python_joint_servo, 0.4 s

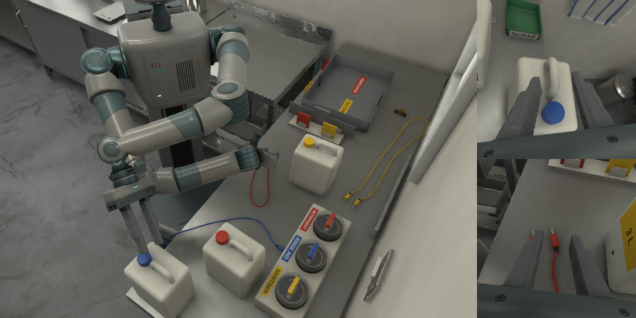R joints 65 0 -80 89 -79 63 -50, 399 283 898, -48 60 -64, 78 63 0, 37. L joints 99 -15 -94 71 -130 91 133, 724 -216 1085, 75 9 -65, 50 -72 48, 44. Torso joints 692. Base. Camera 1197 -150 1899, -62 23 -75, 35 94 0
right.servo_j([1.130, -0.008, -1.399, 1.548, -1.383, 1.096, -0.879])
right.gripper.move(0.037)
left.servo_j([1.723, -0.269, -1.632, 1.244, -2.261, 1.581, 2.327])
left.gripper.move(0.044)
torso.move(0.692)
base.move(0.000, 0.000, 0.000)

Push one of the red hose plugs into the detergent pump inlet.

right.servo_j([1.099, -0.055, -1.427, 1.487, -1.400, 1.088, -0.929])
left.servo_j([1.723, -0.269, -1.632, 1.245, -2.262, 1.580, 2.327])
